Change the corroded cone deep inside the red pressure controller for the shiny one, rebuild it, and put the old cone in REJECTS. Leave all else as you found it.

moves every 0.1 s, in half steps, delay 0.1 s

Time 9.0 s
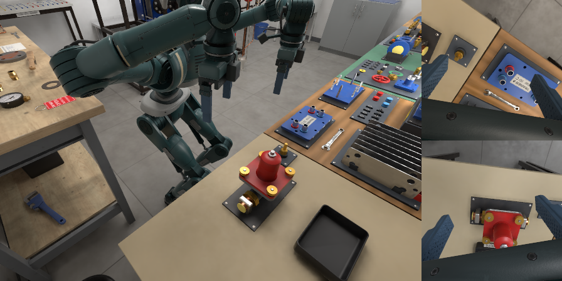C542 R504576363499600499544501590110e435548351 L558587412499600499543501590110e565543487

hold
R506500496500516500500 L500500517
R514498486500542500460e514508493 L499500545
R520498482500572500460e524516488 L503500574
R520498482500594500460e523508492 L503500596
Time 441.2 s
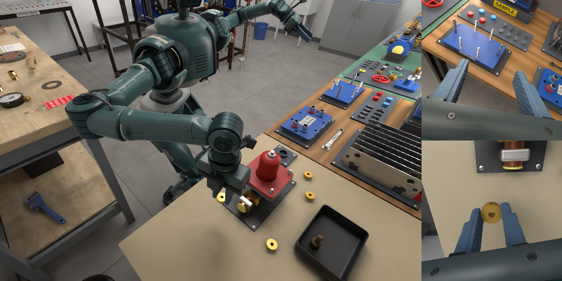C542 R507618326500600500588500452025e435571346 L617579512575555464457500410060e540575593

R529454535499390502500
R533456537500388500500
R534460539500388500500e529480497
R533462541500390500500e533472498
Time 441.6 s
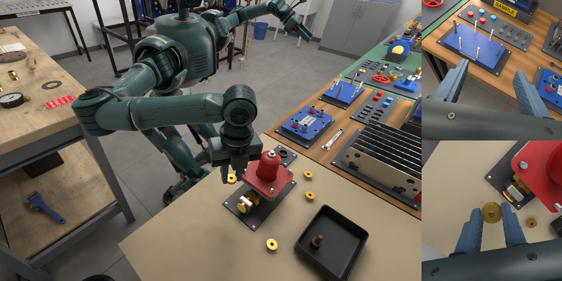C542 R513608333500600500595500530025e441568345 L617579512575555464457500410060e540575593

R536466544500390500500
R537476543500394500500
R529500535500404500500
R518520524500422500500
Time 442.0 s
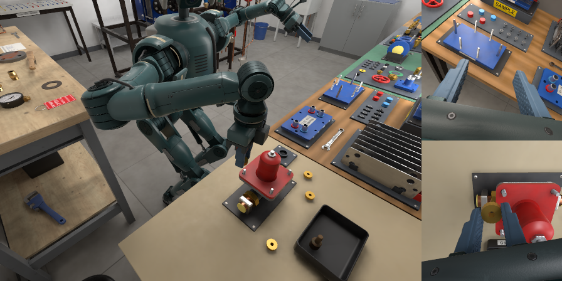C542 R521601342500600500546500589025e448563344 L617579512575555464457500410060e540575593

R508520512500454500500
R503508503
hold
hold
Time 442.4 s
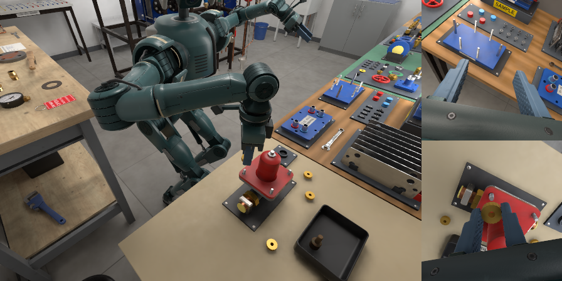C542 R523604345500600500510500599025e450563344 L617579512575555464457500410060e540575593

hold
R501520498
R501542498501500498500
R500548500
R500542500
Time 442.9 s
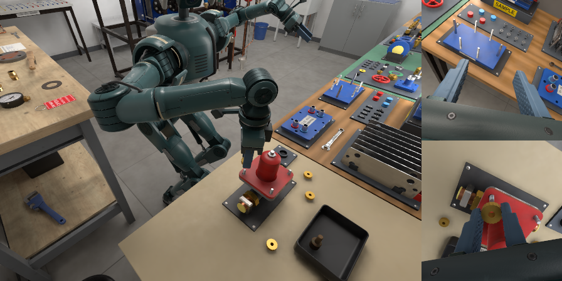C542 R524608345500600500511500599025e449565344 L617579512575555464457500410060e540575593

R500534500
R500528500500508500500
R500516500500546500500e496498500
R500506500502590501500e497492501
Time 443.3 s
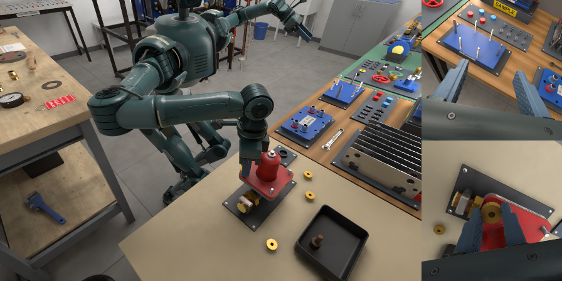C542 R524616345500600500513500599025e448567344 L617579512575555464457500410060e540575593

R500506500502612501500
R500506500502618501500
R500506500503618499500
R500506500503620499500
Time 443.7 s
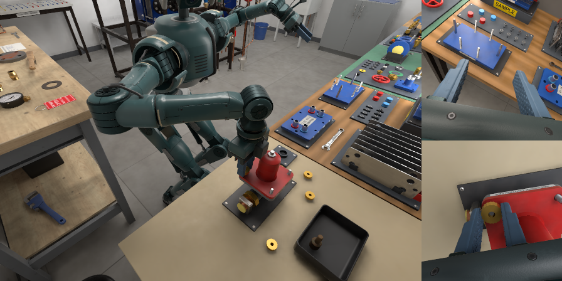C542 R523616345500600499575500567025e448566344 L617579513575555464457500410060e540575593

R500506500503620499500
R500506500504618500500e502496501
R500506500504618500500
R500506500502620501500
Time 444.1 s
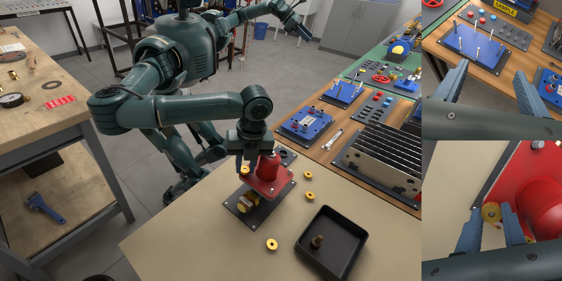C542 R523616345500600500599500488025e448566344 L617579513575555464457500410060e540575593

R500506500502620501500
R500506500502618501500e502494501
R500506500502618501500
R500506500502620501500
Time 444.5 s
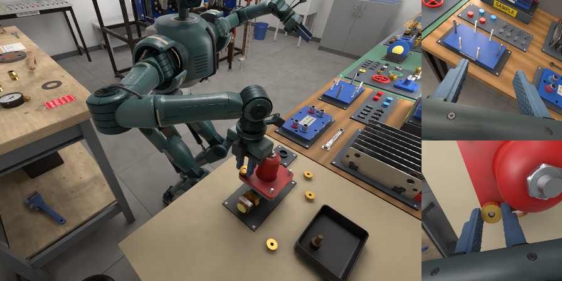C542 R523616345501600500557499418025e448566344 L617579513575555464457500410060e540575593

R500506500504620501500
R500506500504618500500
R500504500503618499500
R500504500502620501500e502494501
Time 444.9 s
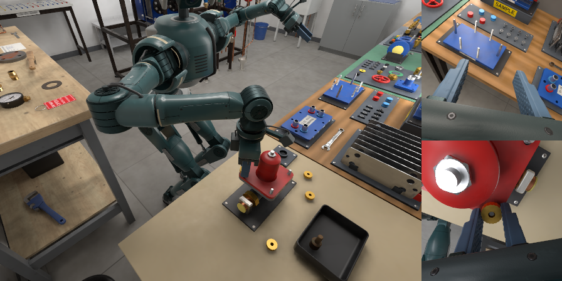C542 R523616345501600500476500403025e448566344 L617579513575555464457500410060e540575593

R500504500504620501500
R500504500504620500500
R500504500503618499500
R500504500502620501500e496496500
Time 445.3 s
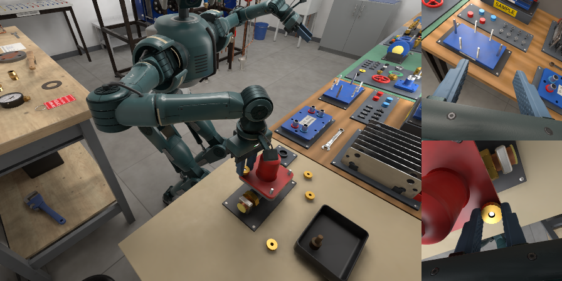C542 R523616345500600500412500453025e448565344 L617579513575555464457500410060e540575593

R500504500502620501500
R500504500503618499500
R500504500503620499500
R500504500502620501500
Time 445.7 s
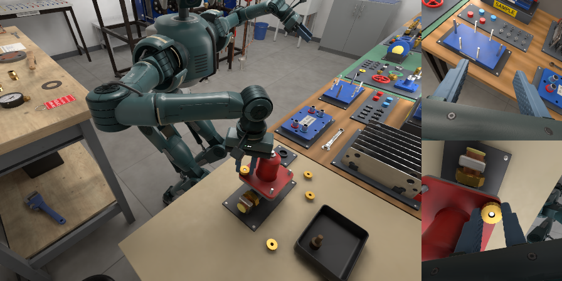C542 R523616345501600500406501535025e448565344 L617579513575555464457500410060e540575593

R500504500502620501500e502494501
R500504500504610501500
R500504500504572501500
hold
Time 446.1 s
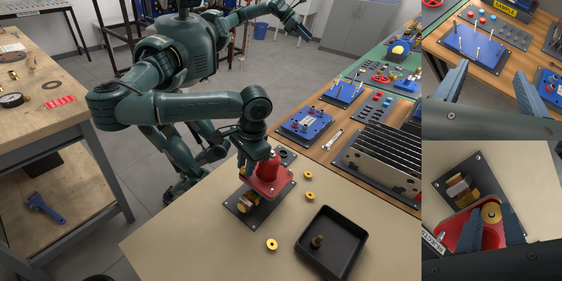C542 R523616345501600499463501593025e448564344 L617579513575555464457500410060e540575593

hold
hold
R500504500500500500510
R500504500500500500508
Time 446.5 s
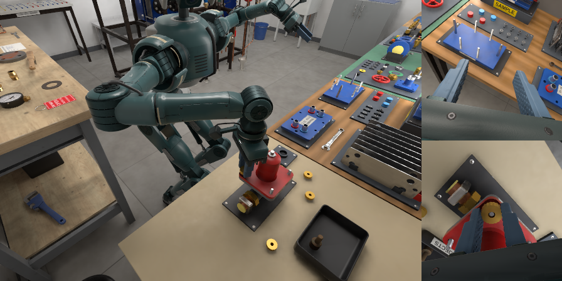C542 R523616345500600500475500597025e448564344 L617579513575555464457500410060e540575593

hold
hold
R500498500500474500500
R501498498500426500500
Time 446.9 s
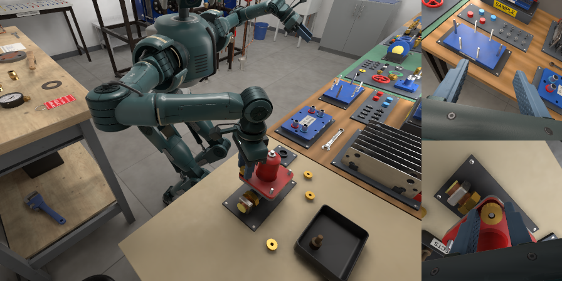C542 R523617345500600500473500596033e448564344 L617579512575555464457500410060e540575593

R501498498500390500500
R500498500498376499500e502496501
R500498500498376499500
R502498501498376499500
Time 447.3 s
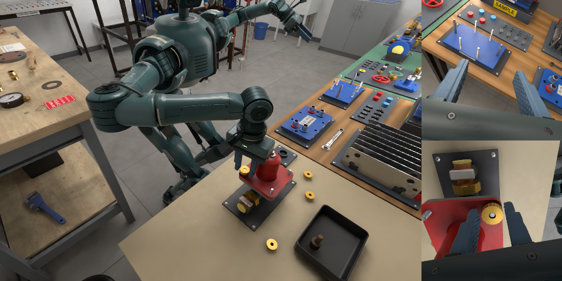C542 R524616345500600500414500551033e448564344 L617579512575555464457500410060e540575593

R500502500498374499500
R500502500498372499500
R500500500498374499500e500500500
R500500500498374499500
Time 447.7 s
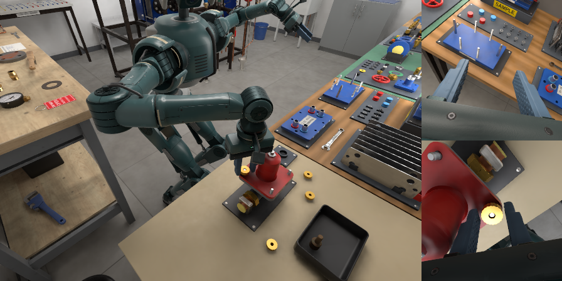C542 R524616345500600500407500463033e448565344 L617579512575555464457500410060e540575593

R500500500498376499500
R500500500498376499500
R500500500498374499500e502496501
R500500500498374499500
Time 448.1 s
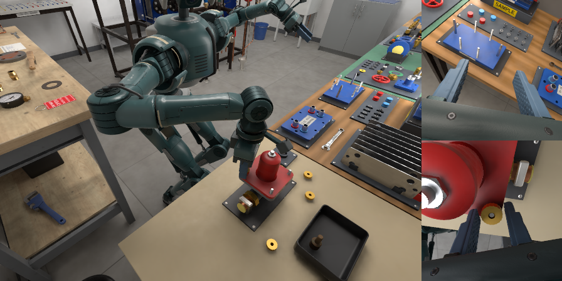C542 R524616345501600500470500404033e448566344 L617579512575555464457500410060e540575593

R500498500498376499500
R500500500498374499500
R500500500498374499500
R500500500498374499500e500500500
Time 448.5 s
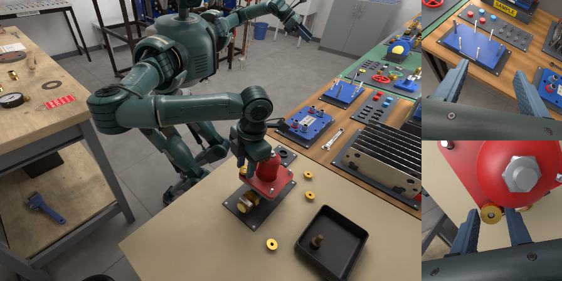C542 R524616345501600500556499417033e448566344 L617579512575555464457500410060e540575593

R498500499497376501500
R500500500497374501500
R500502500500374500500e500498500
R500500500500374500500
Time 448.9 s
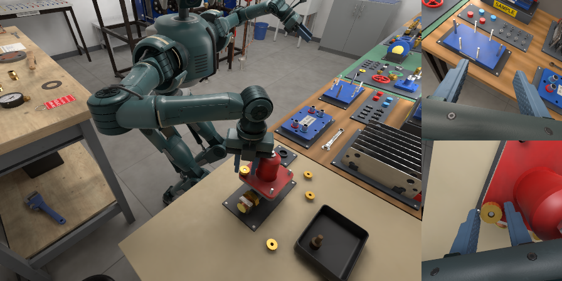C542 R524616345500600500600500493033e448566344 L617579512575555464457500410060e540575593

R500498500498402499467
R499500502498448499500
hold
R500500500
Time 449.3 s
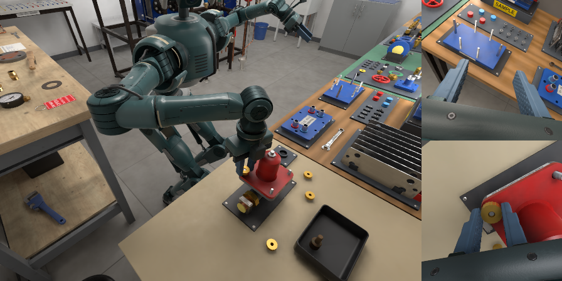C542 R524616345501600500588500547026e448566344 L617579512575555464457500410060e540575593

R500500500502528501500
R500500500502576501500
R500500500502612501500
R500500500502624501500e497494501
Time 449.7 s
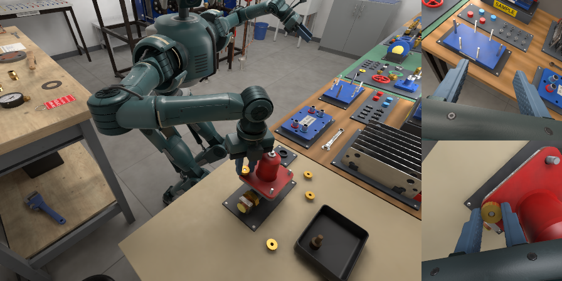C542 R523616345500600500599500515026e448566344 L617579512575555464457500410060e540575593

R500500500502624501500
R502500501502626501500
R502500501502626501500
R502500501502626501500
